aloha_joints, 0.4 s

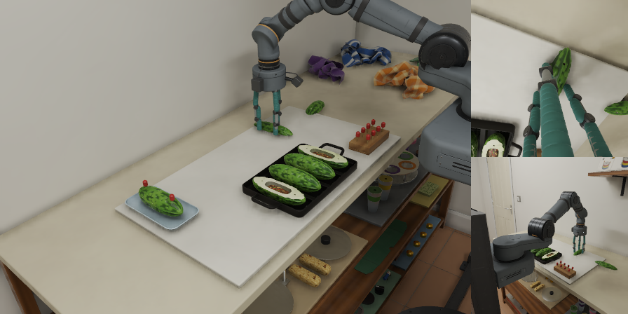R joints 21 -35 59 70 -17 61 -66, 661 52 32, 0 -1 -100, 90 -44 0, 57. Torso joints 807. Base. Camera -146 1034 671, 61 -61 -51, -73 -68 -6
[0.366, -0.606, 1.023, 1.217, -0.298, 1.059, -1.149, 0.45, 0.807, 0.000, 0.000, 0.000]

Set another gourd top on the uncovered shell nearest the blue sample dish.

[0.360, -0.619, 0.956, 1.259, -0.307, 1.088, -1.006, 0.44, 0.807, 0.000, 0.000, 0.000]
